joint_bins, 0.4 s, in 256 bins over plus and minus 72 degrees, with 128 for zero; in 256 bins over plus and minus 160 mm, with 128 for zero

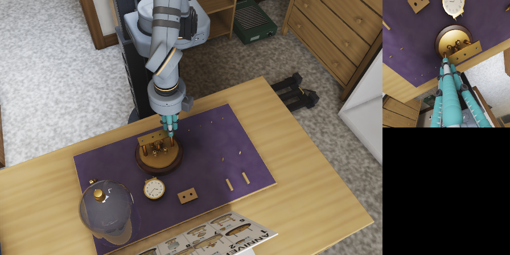R joints -10 39 16 112 -16 61 -56, 493 -127 144, 0 0 -100, 18 -98 0, 17. Torso joints 730. Base. Camera 1005 -293 975, -49 23 -84, 41 91 0

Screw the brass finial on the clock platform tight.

119 140 131 123 127 130 204 0 128 128 128 128
